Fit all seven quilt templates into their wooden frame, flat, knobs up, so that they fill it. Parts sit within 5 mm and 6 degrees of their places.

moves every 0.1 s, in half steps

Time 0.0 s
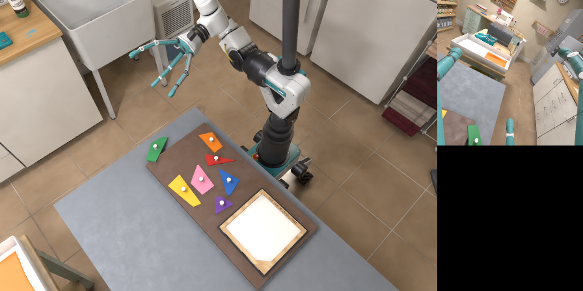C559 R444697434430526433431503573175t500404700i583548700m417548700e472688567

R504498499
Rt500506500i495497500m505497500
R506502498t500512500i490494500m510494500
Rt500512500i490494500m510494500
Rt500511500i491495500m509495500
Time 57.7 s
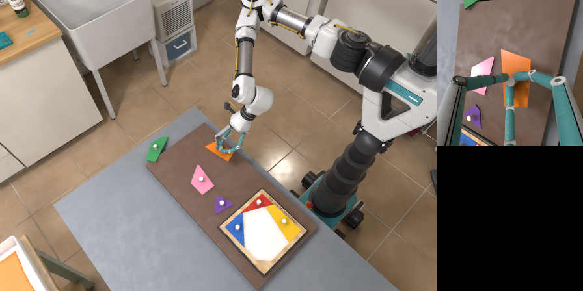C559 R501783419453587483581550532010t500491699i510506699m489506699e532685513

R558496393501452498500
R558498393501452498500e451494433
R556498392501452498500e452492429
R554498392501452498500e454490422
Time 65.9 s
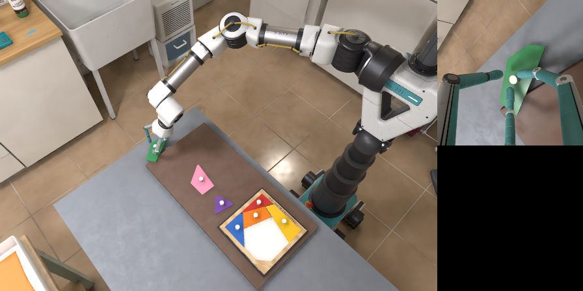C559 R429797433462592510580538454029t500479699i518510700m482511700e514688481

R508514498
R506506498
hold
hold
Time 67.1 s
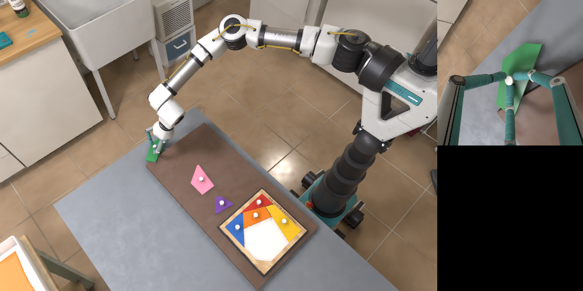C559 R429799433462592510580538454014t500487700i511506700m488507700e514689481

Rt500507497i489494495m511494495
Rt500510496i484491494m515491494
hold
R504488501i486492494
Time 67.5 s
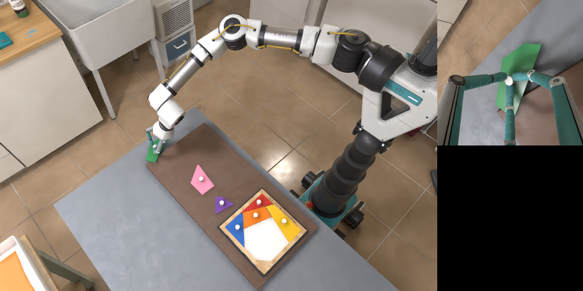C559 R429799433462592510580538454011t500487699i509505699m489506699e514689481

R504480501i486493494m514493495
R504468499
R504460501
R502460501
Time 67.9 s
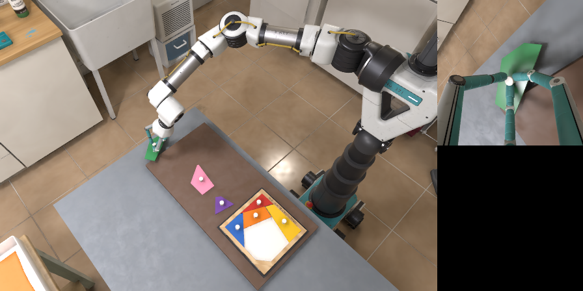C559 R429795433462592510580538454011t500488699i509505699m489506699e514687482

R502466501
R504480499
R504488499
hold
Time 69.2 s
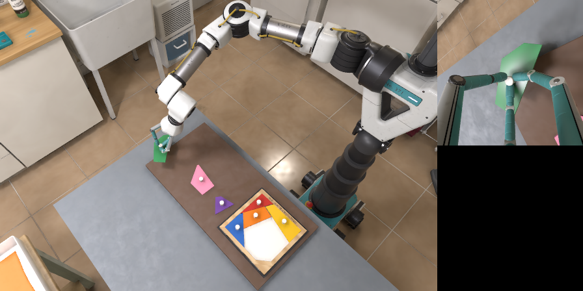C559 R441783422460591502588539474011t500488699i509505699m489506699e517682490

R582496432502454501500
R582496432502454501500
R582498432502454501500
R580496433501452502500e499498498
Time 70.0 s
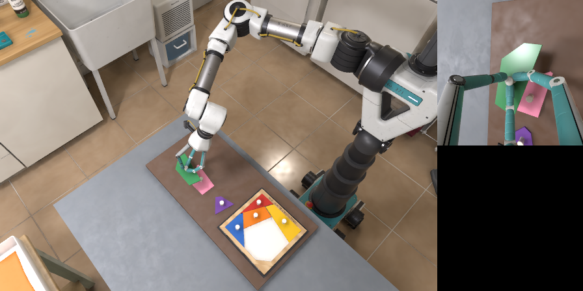C559 R468783397462591481587542526011t500488699i509505699m489506699e517682490

R580496433501454502500
R580496433501454502500e491496482
R580498433501454502500e490498474
R578498433499454502500e490494472
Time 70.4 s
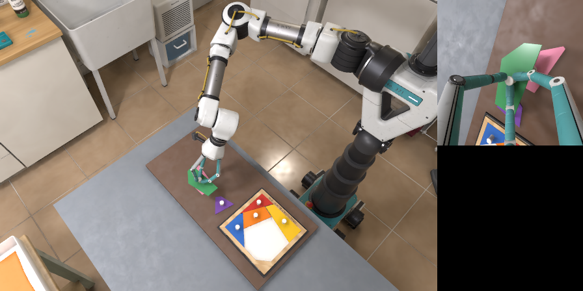C559 R482783384467590472576543549011t500488699i509505699m489506699e515682486

R578498433499454502500e490498472
R578496433499454502500
R580498433499452502500
R578496431499452502500t500508497i486494494m515493494
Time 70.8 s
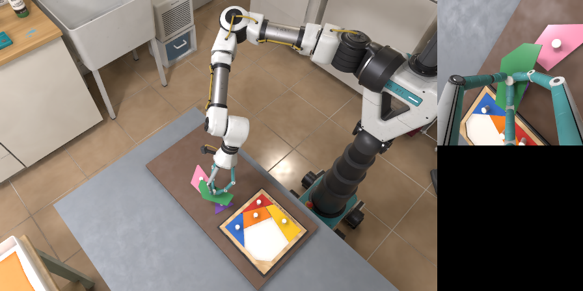C559 R495783372475590463558544568011t500488699i509505699m489506699e513681479

R578498431499454502500
R578498431499454502500e487498450
R578498431499454502500
R578496431499454502500
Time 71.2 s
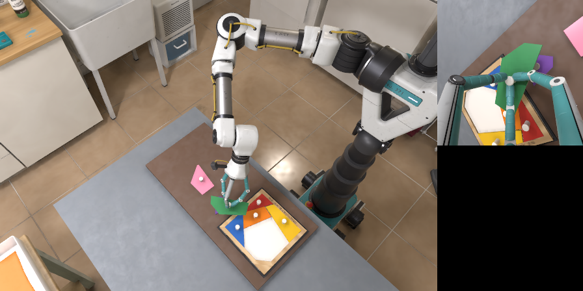C559 R509783359485589457536545582011t500488698i509506699m489506699e511681470

R578496431497454503500
R578496431496454501500
R578498431496454501500e493504442
R575498430498454501500
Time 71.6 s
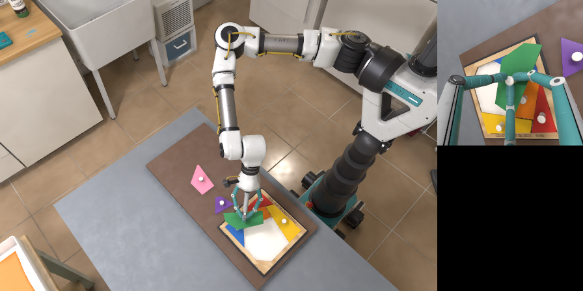C559 R523783347497588453512547588011t500488698i509506699m489506699e509682459

R577498429499454502500
R577502429497454503500
R577506429496454501500
R569526436496458501500
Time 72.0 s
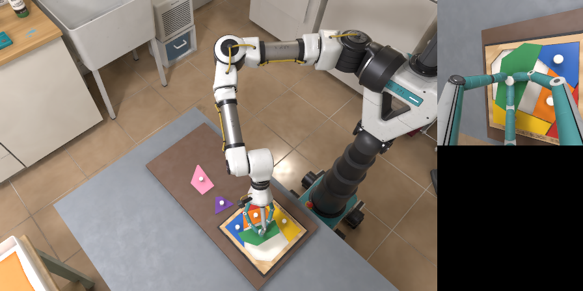C559 R536783334508588453486547587011t500488698i509506699m489506699e508684446

R560546447496464501500
R540550465498478501500
R522538483498488501500e504524478
R509520495e502510491
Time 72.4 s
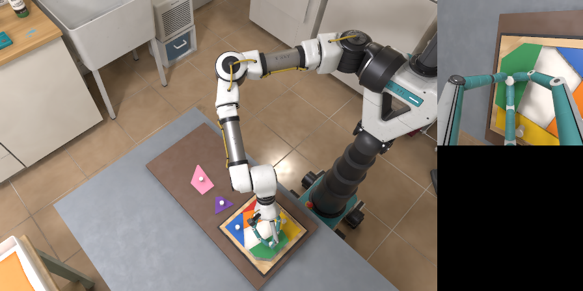C559 R545791326516588455472548583011t500488698i509506699m489506699e510690437

Re500504500
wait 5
R502498501
hold
hold
hold
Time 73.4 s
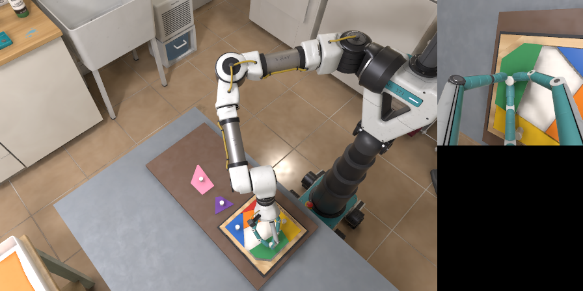C559 R545792327516588454471548583011t500488698i509506699m489506699e510690436

R504504499502500499500
R504510499504498499500
R503514497504498501500
R504514499
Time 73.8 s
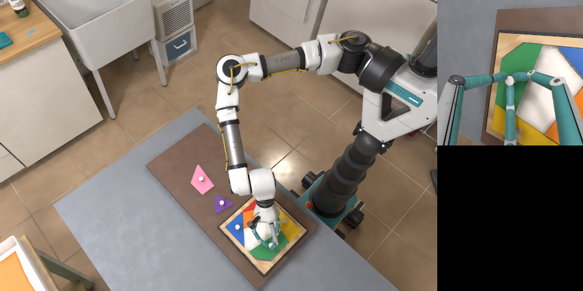C559 R545794326517588456471547583011t500488698i509506699m489506699e510691435

R505510496t500507498i485493494m516492493
R507506494500500500500
R507502494
R505502496t500506499i489495496m512495496
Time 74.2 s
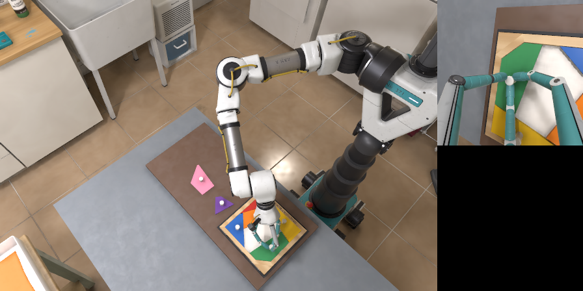C559 R545796326517588456471547583011t500488699i509506699m490506699e510692434

R504498499t500502500i496498499m504498499
Rt500499500i501500500m499500500
Ri501501500m499500500
Rt500498499i501501499m499501499
Rt500497500i502501500m498501500
Rt500494500i506503500m495503500
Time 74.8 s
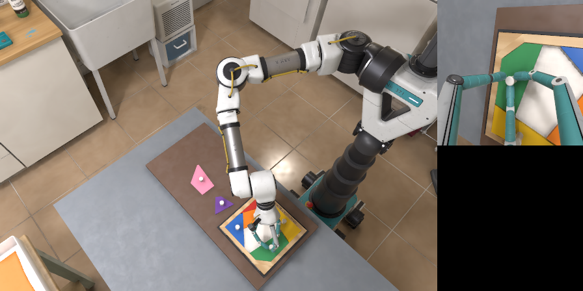C559 R545796326517588456471547583017t500485698i512507699m487508699e510692433

Rt500495501i506503500
hold
R502490501i502501500
R501474504500504500500t500499500m499500500
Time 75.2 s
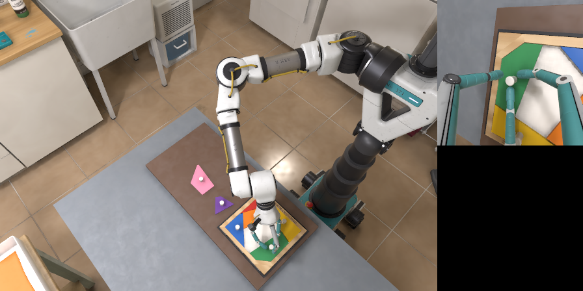C559 R545796326517588456470547583028t500480699i517510699m483511699e510692434

R496454509500512500500
R487442520500526500500
R479444529500538500500
R475460535498546501500
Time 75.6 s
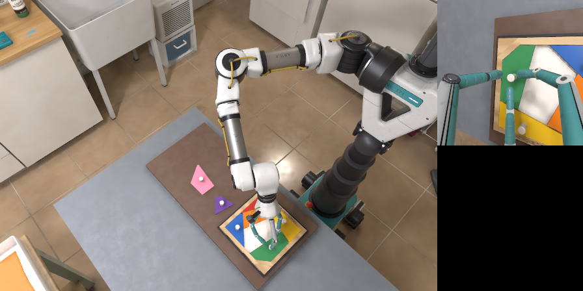C559 R542787328511588454482547586029t500479699i518510699m482510700e509686438

R475476535498548501500
R474488533498548501500
R474494531500548500500
R472496531500548500500e499494519
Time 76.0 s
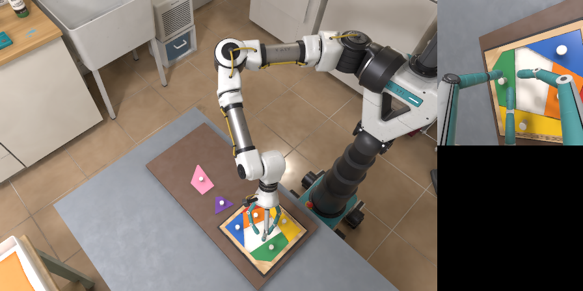C559 R536785334497588452507548587029t500479699i518510699m482510700e508682443

R472498533501548502500
R472498533501548502500
R474498533499550502500
R472498531498550501500
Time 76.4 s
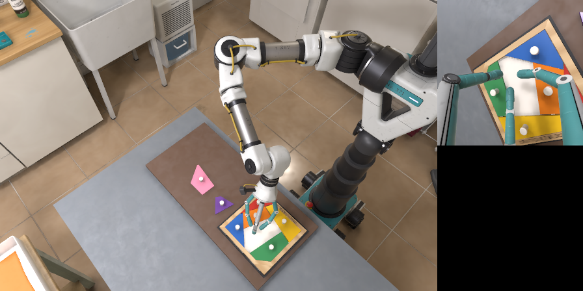C559 R530785340483587454532549581029t500479699i518510699m482510700e508683446

R474498531499550502500
R472498531501548502500e501508502
R473498529501548502500e501506496
R471498529501548502500e499506498
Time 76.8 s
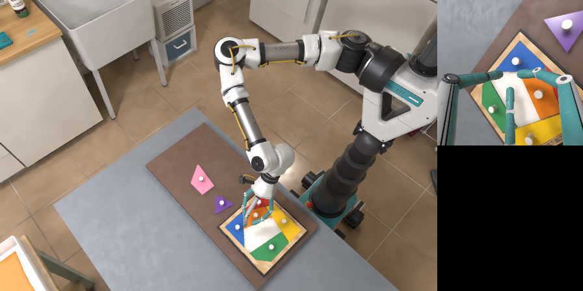C559 R524784346470587461554549568029t500479699i518510699m482510700e508684446

R473498529501548502500e500508494
R473498529499548502500e501512496
R473498529499550502500e501508489
R471498529501550502500
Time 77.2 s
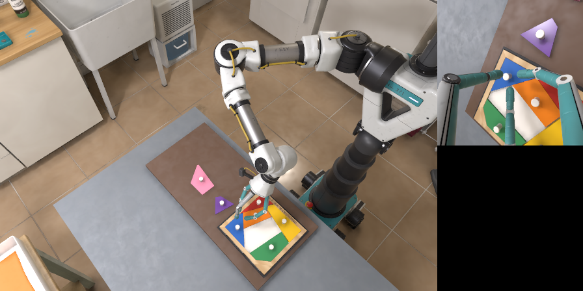C559 R518785352459587471571550549029t500479699i518510699m482510700e509686445

R469498528501548502500
R471498527501548502500
R471498527501548502500
R471498529501548502500
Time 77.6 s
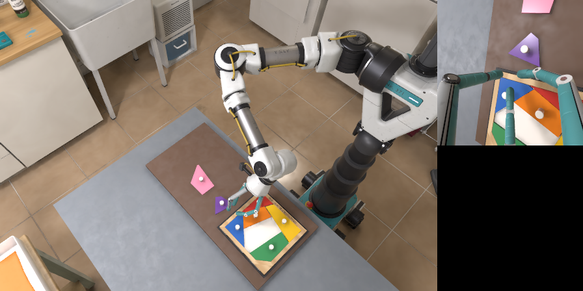C559 R511784358452586484582551526029t500479699i518510699m482510700e509688443

R469498530501548502500
R469500528501548502500
R468506526501548504500
R472516525501546504500e502512485
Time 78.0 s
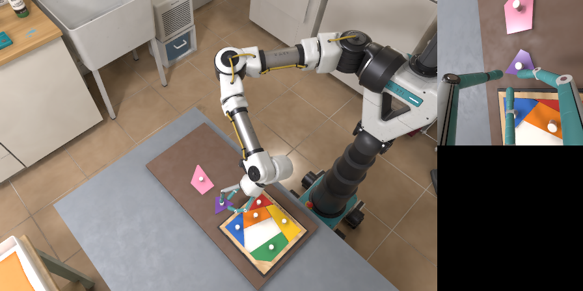C559 R505785364449586499586551501029t500479699i518510699m482510700e509690441

R477522521501538502500
R484524515501526502500
R491522511501516502500
hold
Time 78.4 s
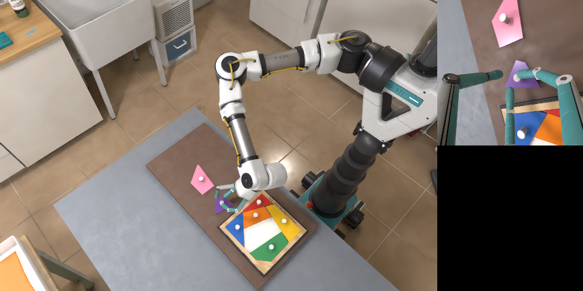C559 R501789368448585509584552485029t500479699i518510699m482510700e510693438

R501504502500502500500
R502498499
hold
hold
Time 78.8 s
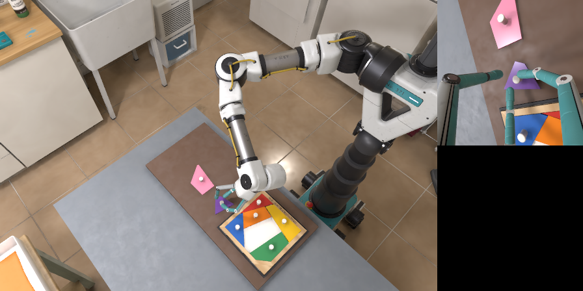C559 R501790368449585509584552485029t500479699i518510699m482510700e510693438

R504510499
R503524497
R504534499
R502532499
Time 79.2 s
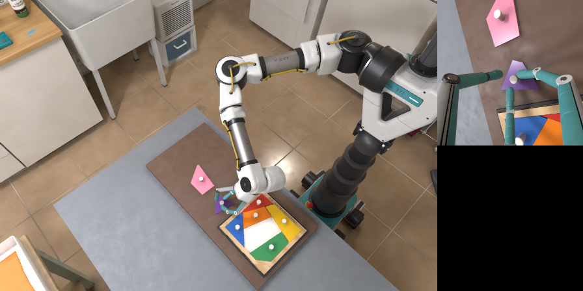C559 R501795368449585509584552485029t500479699i518510699m482510700e510695437

R502526501
R502516499
hold
hold
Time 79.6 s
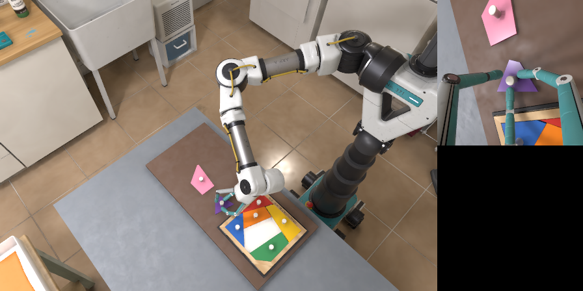C559 R501798368449585509584552485029t500479699i518510699m482510700e510697436

hold
Rt500504500i496497500m504497500
hold
Rt500504500i496497500m504498500
Rt500504500i496498500m505498500
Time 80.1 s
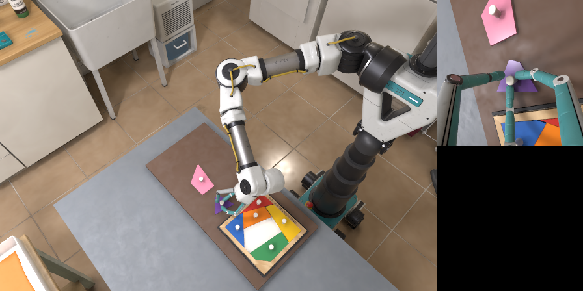C559 R501798368449585509584552485020t500483699i514508699m486508700e510697436

Rt500504500i496498500m505498500
Rt500504500i496498500m504497500
Rt500504500i499500500m501500500
Rt500503499i495497498m505497498
R502498501t500507497i489494495m511494495
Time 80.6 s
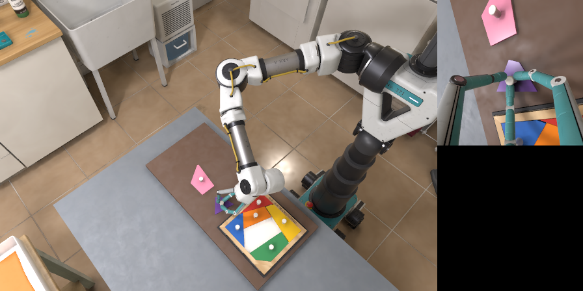C559 R501798368449585509584552485013t500487700i512506700m489507700e510697436

Rt500510496i485491494m515491494
R502494501i486492494
R504486501i486493495
R502474499
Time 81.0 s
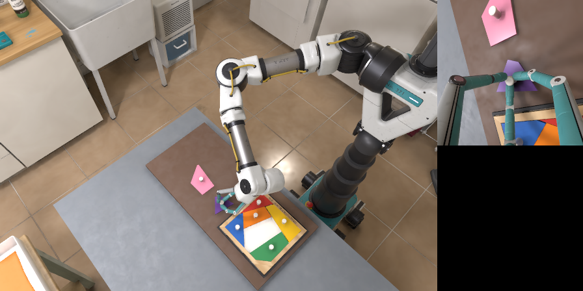C559 R501797368449585509584552485011t500488699i511505699m490506699e510697437

R502464499m514493494
R502460499
R502464499
R504474499
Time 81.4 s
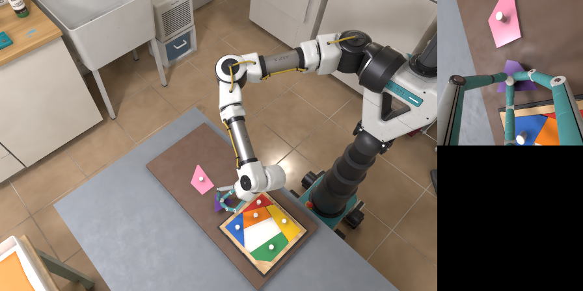C559 R501791368449585509584552485011t500488699i511505699m490506699e510694438

hold
hold
R502496499
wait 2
R506482498500494500500
